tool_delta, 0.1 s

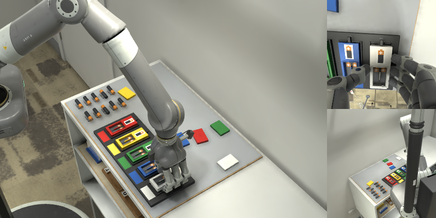R -13 1184 926, 0 100 0, 56 0 -83, 44, tips 0 -38 175, 30 29 178, 0 29 178, -30 29 178. Base. Camera 1248, -2 69 72, 100 2 0

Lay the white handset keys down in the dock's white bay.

R500499507500500500485t500508499i500495499m500496499r500495499 B500500500
